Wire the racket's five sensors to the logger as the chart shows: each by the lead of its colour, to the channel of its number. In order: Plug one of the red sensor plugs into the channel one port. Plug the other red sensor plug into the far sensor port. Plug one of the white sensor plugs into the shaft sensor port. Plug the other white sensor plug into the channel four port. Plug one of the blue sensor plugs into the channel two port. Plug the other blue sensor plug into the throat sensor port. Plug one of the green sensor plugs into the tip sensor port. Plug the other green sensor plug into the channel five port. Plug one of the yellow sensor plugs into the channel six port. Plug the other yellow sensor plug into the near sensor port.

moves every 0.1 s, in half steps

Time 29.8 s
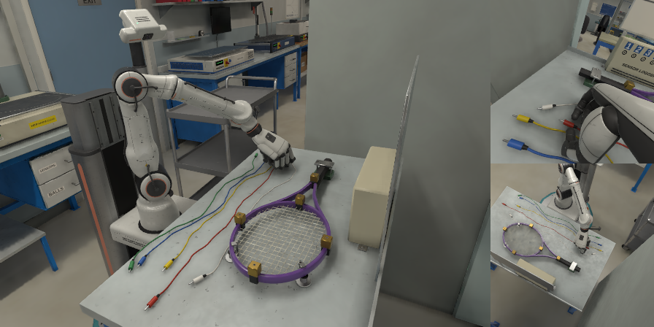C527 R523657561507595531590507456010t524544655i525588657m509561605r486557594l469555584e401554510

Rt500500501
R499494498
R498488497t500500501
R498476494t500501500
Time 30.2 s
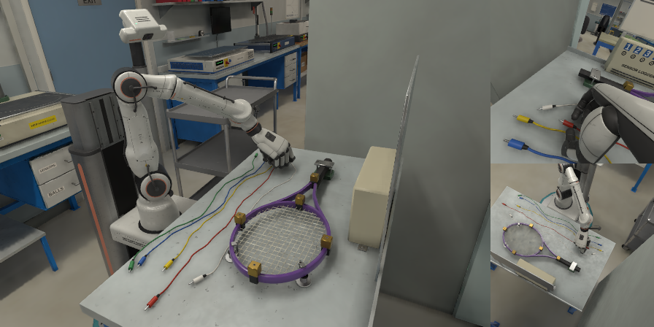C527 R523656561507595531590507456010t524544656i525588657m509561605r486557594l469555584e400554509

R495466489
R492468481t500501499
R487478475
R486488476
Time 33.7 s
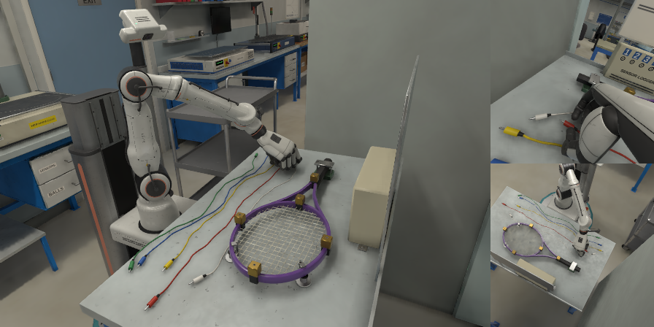C527 R530658558513595528590501456008t524546654i525588657m509561605r486557594l469555584e404554511

hold
R497500500
hold
hold
Rt500504500i501495500
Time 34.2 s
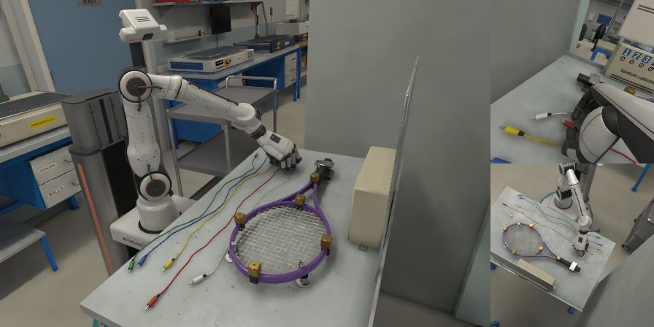C527 R530658558513595528590500456008t524546654i525588656m509561605r486557594l469555584e404554511

hold
Ri500495500
R499500498t500503500i500495500
Ri500495500
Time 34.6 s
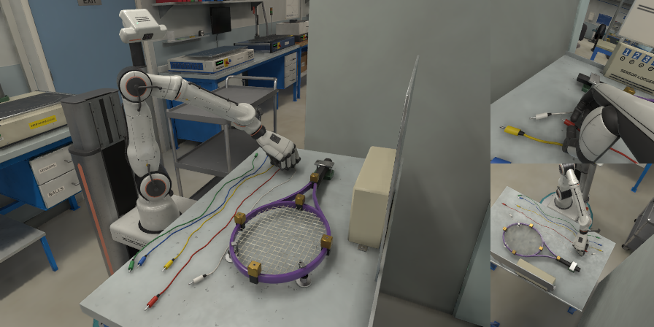C527 R530658558513595528590500456000t525550654i526581657m509561605r486557594l469555584e404554511

Rt500503500i501495500
Rt500499500i500499500
Rt500503499i500497498m500500499r500500499l501500499
Rt501507496i501493495m500500496r500500496l501501496
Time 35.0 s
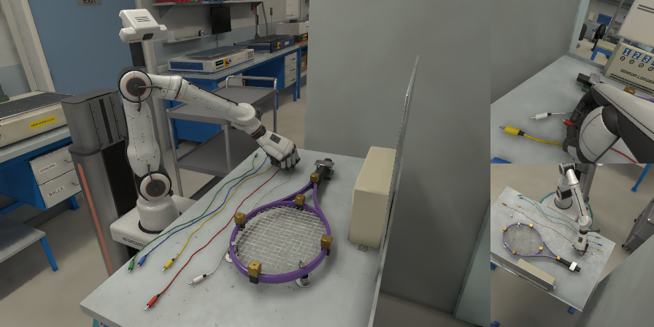C527 R530658558513595528590500456000t525551654i526579656m509561604r486557593l470555584e404554511

Rt501511495i502490494m500500495
Rm500500495r500500496l501501496
Rt501510496i502490496m500500495r500500496l501501497
Rt501506498i501494498m500500496r500501496l501501497
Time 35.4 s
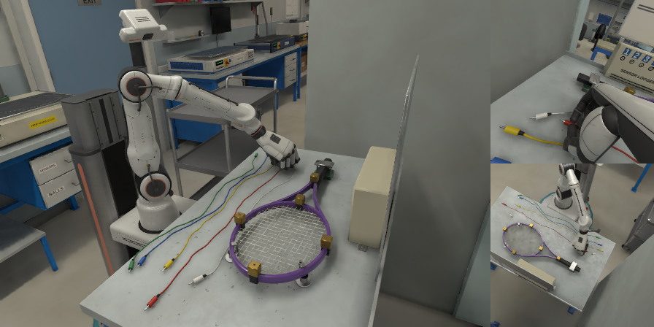C527 R530658558513595528590500456000t524552653i527578656m509562597r486557587l470557578e404554511

R499500498t501503499i501497499m500500496r500501496l500501497
Ri500497499m500500496r500501496l500501497
Rt501505498i500496498m500500496r500501496l500501497
Rt501506498i501495498m500501496r500501496l500501497
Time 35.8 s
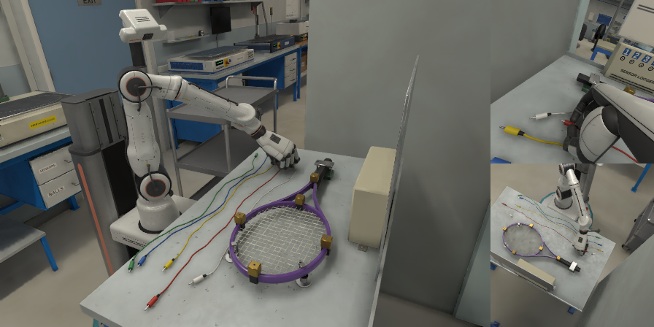C527 R530658558513595528590500456000t525552654i526578656m509562592r486558582l470558574e404554511

Rt501507497i501493497m500501497
Rt501508497i501492496m500502498r499502498l500501498
Rt501509496i501491495
Rt502510496i502491495m500501499r499502499
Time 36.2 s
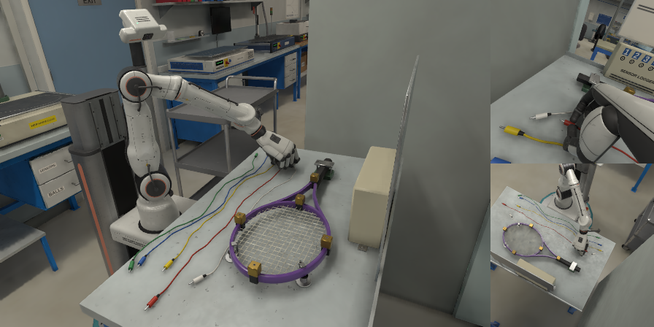C527 R530658558513595528590500456000t524552654i526578656m509564589r486560580l469560572e404554511

hold
Rt502511495i502490495
R499496498
R499488498
R499472496502502499500t501509496i501492496r500501499
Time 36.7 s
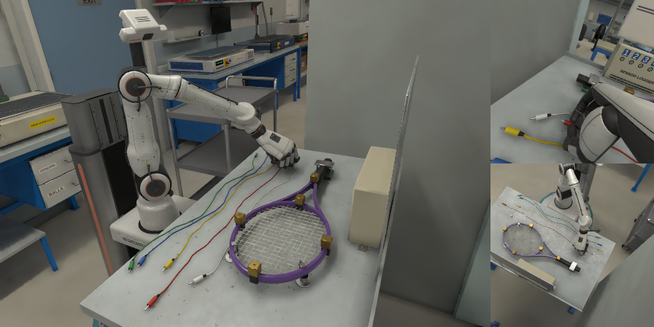C527 R530656558513595528590501456000t525553654i526578656m509564589r485560580l469560572e404554511

R500456490503510500500t501506498i501495498
R502448479504518502500t501505499i501496499
R504448468507526503500t501505498i501495498
R503452456507534503500t502507497i501494497
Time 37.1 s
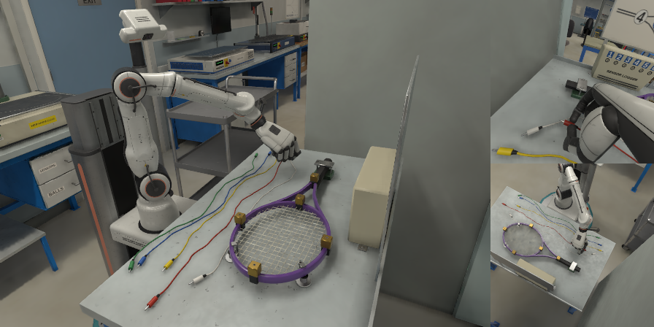C527 R531646553517594529582504442000t524552654i526578657m509564589r486561579l469560572e400554509

R504456451507536503500t502508496i501492496
R508458448507536503500t502509496
R508460445507538503500t502510495i502491495
R509462443507538503500t502511494i502490494
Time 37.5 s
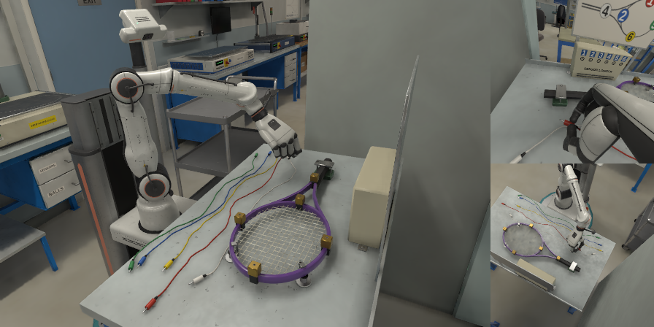C527 R533637542523593529562509422000t525553654i527578656m509564589r486561579l469560572e399554509

R510462444505536504500
R510462444505536504500t502512495i502489495
R511462446507538503500
R514462446507538503500
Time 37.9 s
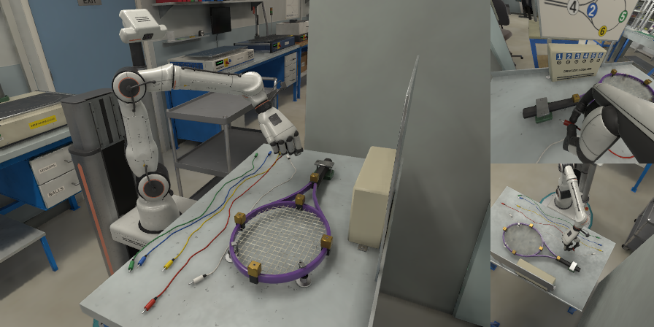C527 R536628530529592528538515409000t525553655i527577657m509564589r486561579l469560572e401554510

R518460449505536504500
R525460456505536504500
R533460467507538503500
R542460473507538503500
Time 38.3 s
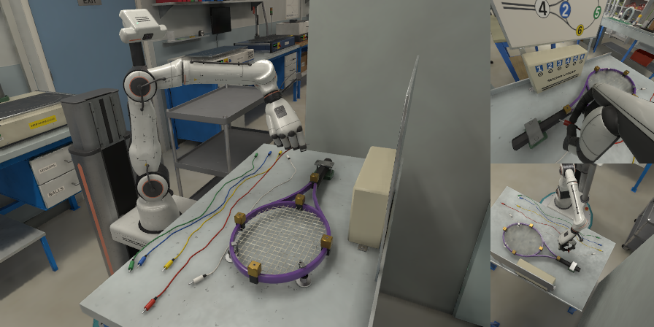C527 R541621522534591524515520403000t525553655i527577657m509564589r486561579l469560572e409554512

R547460477507536503500
R547470472507536503500
R545484463507538503500
R544500462507536503500
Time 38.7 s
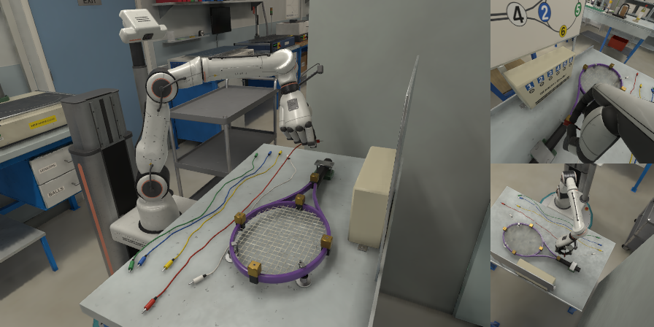C527 R551614516537591519487525404000t525553655i527577657m509564589r486561579l469560572e425557515

R543516467507534503500
R539522472506530501500
R534522479506524501500
R527520483504520499500
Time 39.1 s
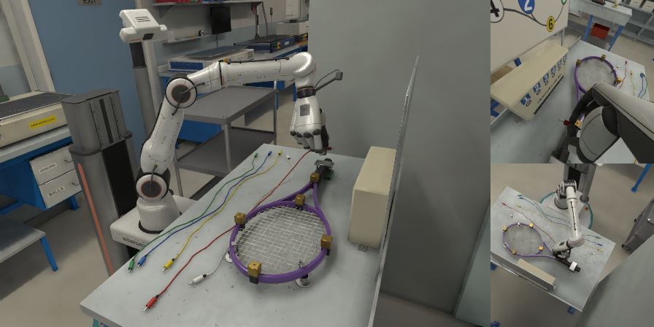C527 R561619509539591514463530412000t525553655i527577657m509564589r486561579l469560572e440562516

R525518487502516499500
R521514488502510499500
R515508490
R505502494
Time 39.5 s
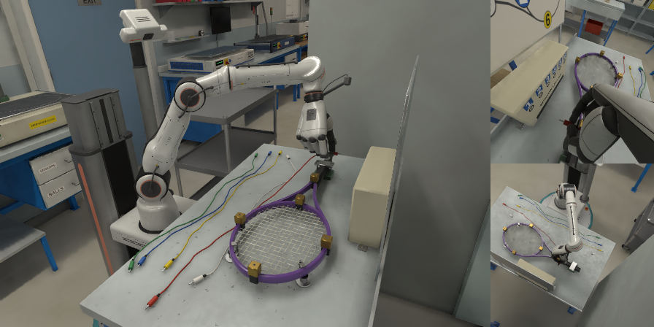C527 R566623507540591512457531415000t525553655i527577657m509564589r486561579l469560572e447565516

R500500500500500500500t502508496i501492496
Rt502505497i500495497
hold
hold
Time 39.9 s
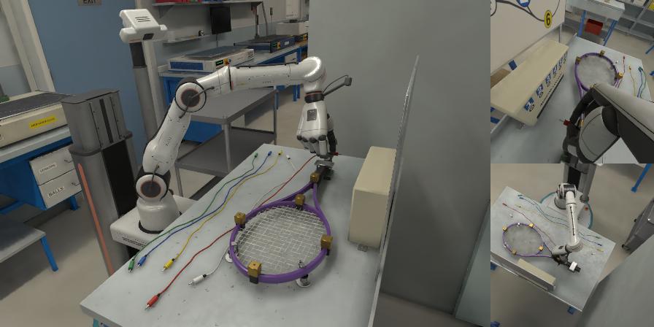C527 R566623507540591512457531415000t525552654i526577657m509564589r486561579l469560572e447566517

hold
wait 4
R500500497
R508504494500502500500
R521510488
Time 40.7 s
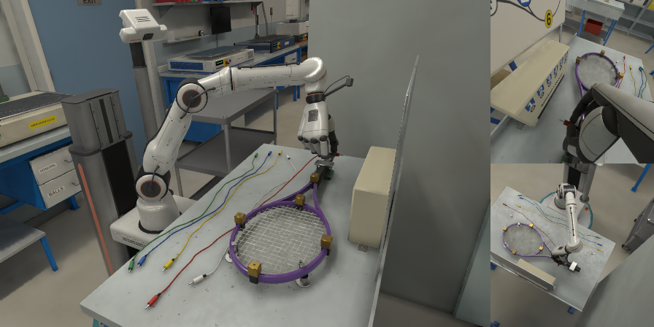C527 R568624506540591512457531415000t525552654i526577657m509564589r486561579l469560572e448566517

R529516482501502502500
R534516479
R537512479502502499500
R535508480502502499500t501508497i501494497
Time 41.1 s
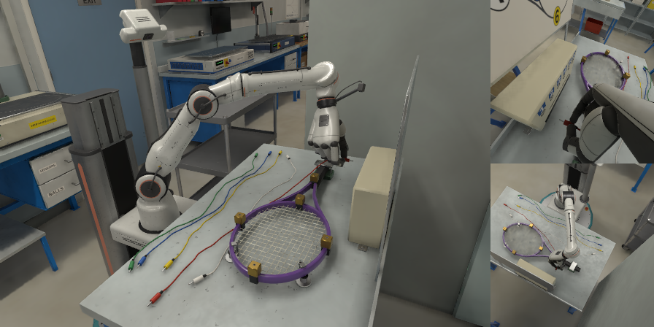C527 R576627502539591512455531416000t525552654i526577657m509564589r486561579l469560572e457572516

R532504483t501509496i501493496
R527500483t502510496i502492496
R524500486t502511495i502491495
R521498488t502509496i502492496
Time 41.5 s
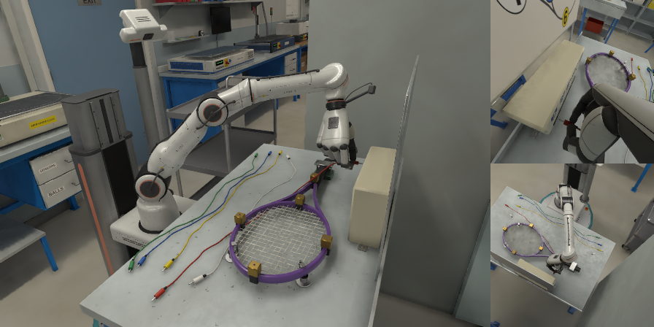C527 R581628499539591513455531416000t525553654i527578657m509564589r486561579l469560572e465579515

R518498490t501506497i500495497
R513496491t501505498i500496498
R510498493
R507498495
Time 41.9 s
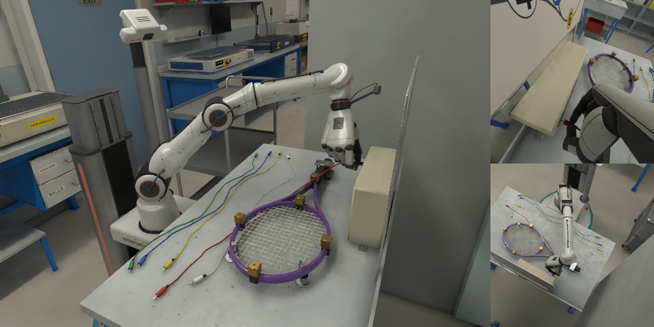C527 R585628497539591513455531416000t525553655i526578657m509564589r486561579l469560572e469583514

R503498498
R500496497t502506497i501495497
Rt502507497i501494497
Rt502508496i501492496
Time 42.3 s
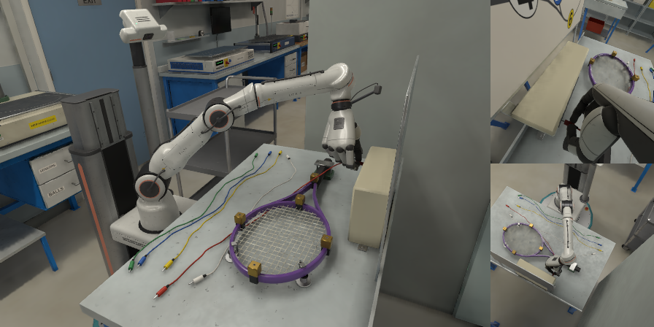C527 R585628497540591512455531416000t525553654i526578657m509564589r486561579l469560572e470584514

Rt502509496
Rt502511495i502490495
R502498496
R504498495
hold
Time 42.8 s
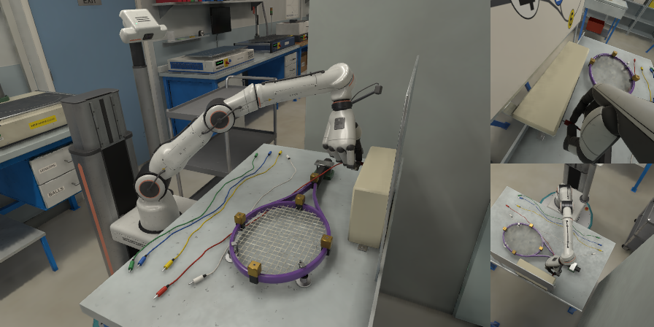C527 R586628497540591512455531416000t525553654i526578657m509564589r486561579l469560572e470584514

hold
hold
hold
R502498496t503513493i502487493
R508498494t503517491i503484491
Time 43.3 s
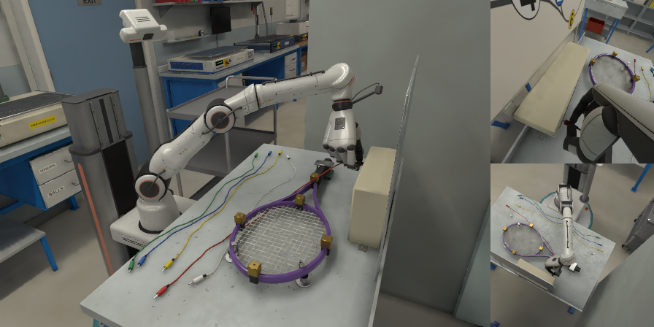C527 R586628497540591512455531416000t525553654i526578657m509564589r486561579l469560572e471585514

R510498493
R511498492t504517491i504483490
R513498491
R515498490t503517492i504482490
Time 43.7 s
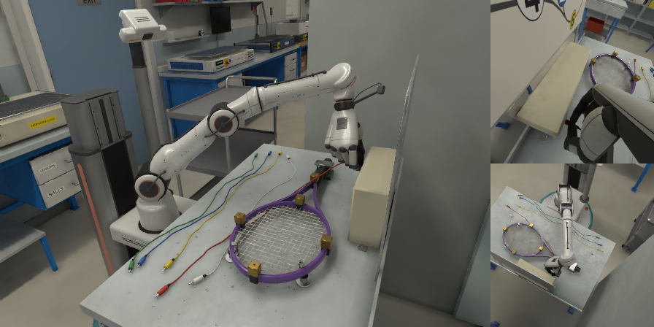C527 R588628496540591513455531417000t523554654i526579657m509564589r486561579l469560572e474589514

hold
hold
hold
R508500490
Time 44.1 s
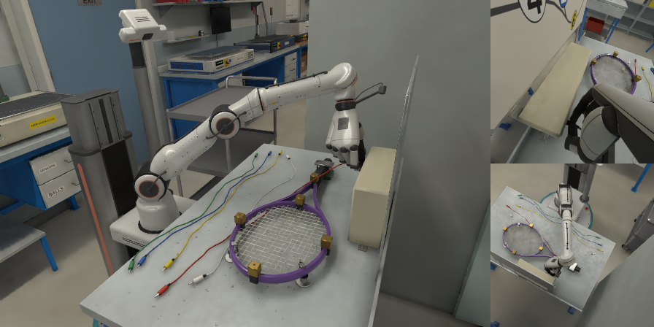C527 R588628496540591512454531417000t522555654i526579657m509564589r486561579l469560572e475590514

R509500489
hold
R508500490
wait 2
R498500494t503508496i502490495
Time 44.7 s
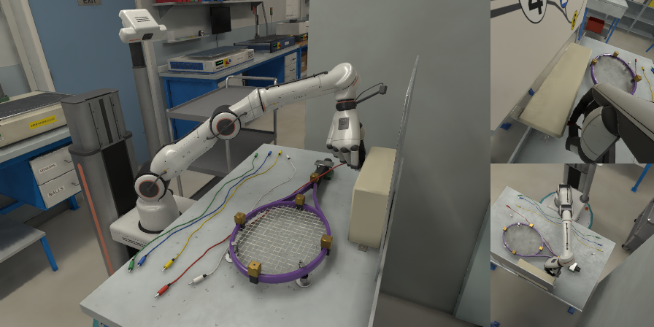C527 R589628495540591512454532417000t521555654i526579657m509564589r486561579l469560572e475590514

R492500499t501500500i500499500
R490500500t500499500i500501500
Rt499499500i499502500
Rt499499499i499503500
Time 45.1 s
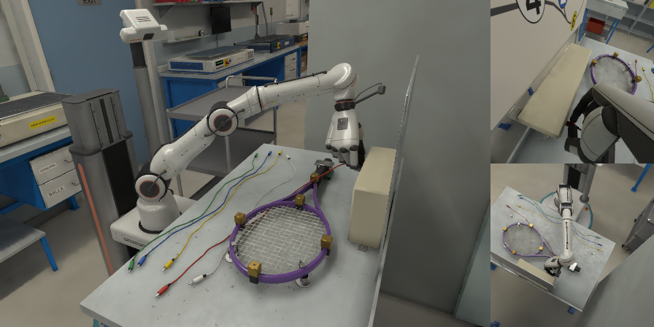C527 R588628495540591512455531416000t522553655i526580657m509564589r486561579l469560572e473587514

Rt499498499i499503500
R496500501t501492501i499508500m500498506r500498505l501498505
R496498501t502491501i499506499m500499508l500498504
R490488500t503494500m500500508r500498510l501497508
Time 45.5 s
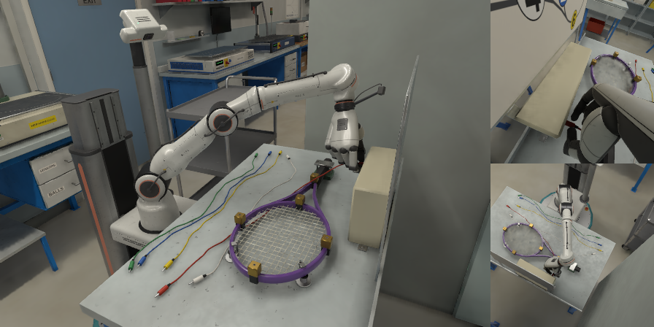C527 R588628495540591512455531416006t522547655i525586657m509562593r486559582l469558575e473587514

R483476497500502500500t502499500m500500509r500498507l500499505
R467462491t501501500m500500503r500500505l500500504
R449456482498506501500m500500503r500500503l501500502
R421466465500518503500t500501500m499500503r500500503l501500502
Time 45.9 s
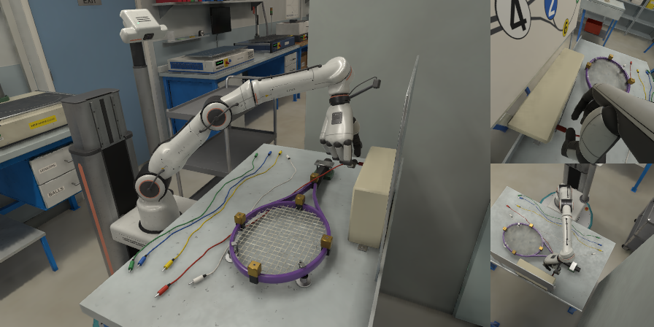C527 R581621493540591511453531417010t524545655i525588657m509563601r486558591l469557581e467580513

R403488448499528506500l501500502
R393504438499534508500m500500503r500499502l500500502
R390512433500538510500i500499500m500500502l500499502
R392518434498538511500
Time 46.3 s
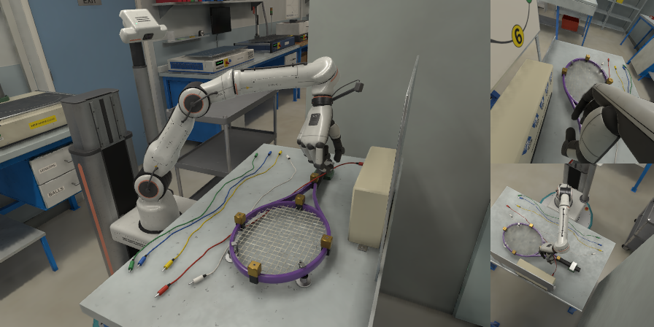C527 R562621482539592503436529429009t524545655i525589657m509562604r486557594l469556584e450567509

R392518434498536511500
R391518432498538511500l501500500
R390518430498538511500
R391520432498538511500
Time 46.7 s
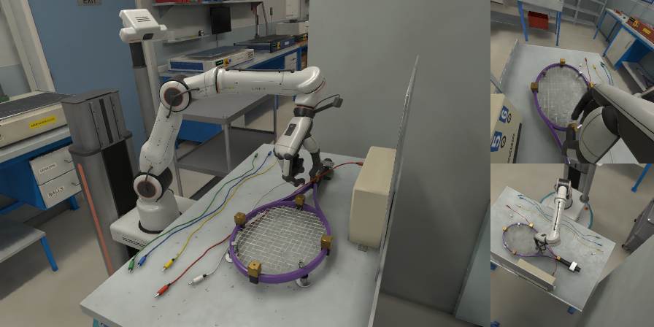C527 R536625465532594491416524452009t524545655i525589657m509562605r486557594l470556584e438561506

R394520433498538511500
R394520433498538511500
R393518431496538512500
R396518431496536512500
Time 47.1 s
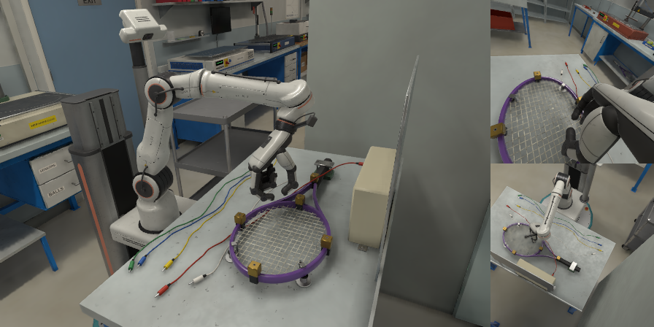C527 R513629450523596482405518476009t524545655i525589657m509562605r486557594l470556584e429558504

R395520430498538511500
R395518430497538510500
R395518430498538511500
R396518431498536511500
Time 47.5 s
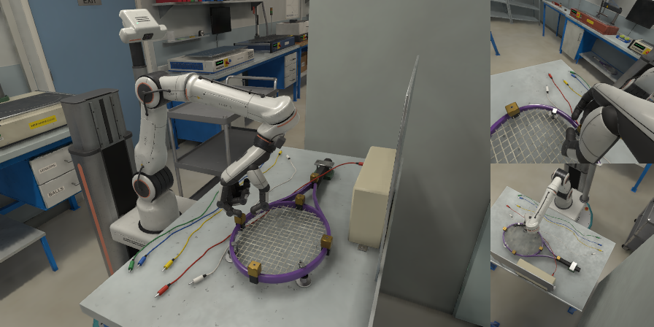C527 R489634434511596476401512503009t524545655i525589657m509562605r486557594l470556584e424557501

R395520430496536512500
R395520430496538512500
R397522430498538511500
R404522433498534511500
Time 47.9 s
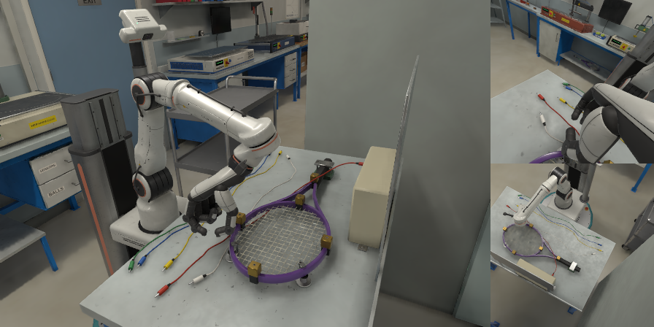C527 R466638419498596474405506530009t524545655i525589657m509562605r486557594l470556584e422557496

R409522437497532510500
R425524445497528510500
R441528454497524510500
R459534463497516507500
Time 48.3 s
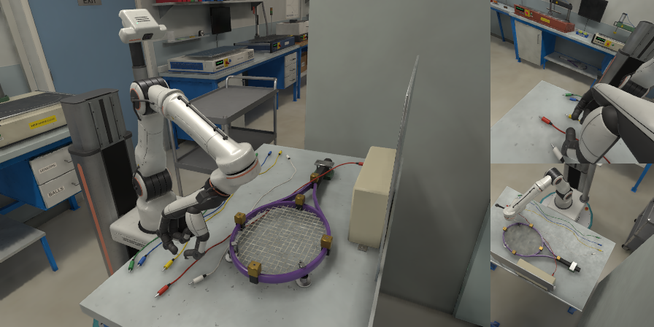C527 R449644407487596474413501549009t524545655i525589657m509562605r486557594l470556584e423559488

R475534471498510504500
R487524482500506503500
R493516490
hold
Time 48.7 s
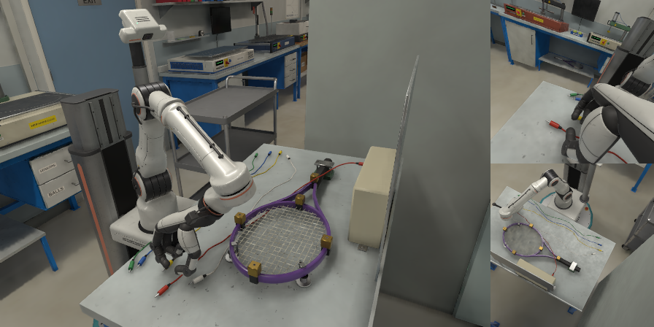C527 R445650402483595475416499554009t524545655i525589657m509562605r486557594l470556584e425561483

R498500501
hold
hold
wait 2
R501500502
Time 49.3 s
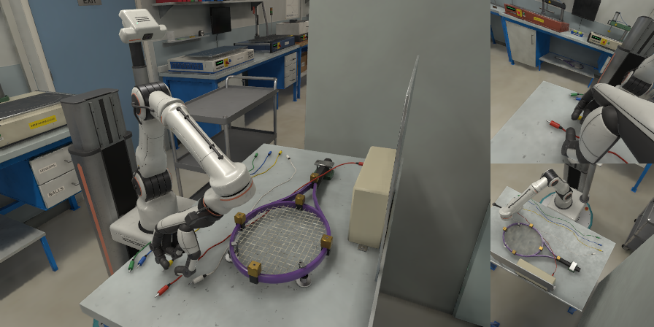C527 R445650402483595475415499553009t524545655i525589657m509562605r486557594l470556584e425561484

hold
hold
hold
R495500496
R492502489500502500500
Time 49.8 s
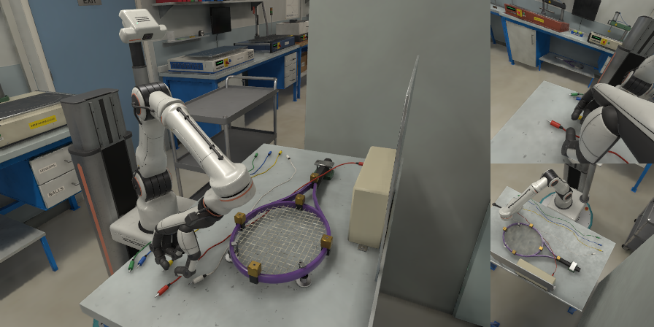C527 R445650402483595475415499553009t524545655i525589657m509562605r486557594l470556584e425561483

R488506479
R485510471500504500500
R484518474
R489526481497502500500
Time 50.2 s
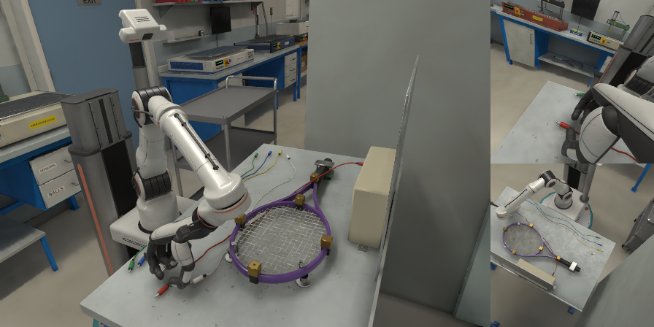C527 R442653397483595475417499555009t524545655i525589657m509562605r486557594l470556584e426563479

R494526492
R497520500t500503500i500497500
R498512501t500505500i501494500
R500506500
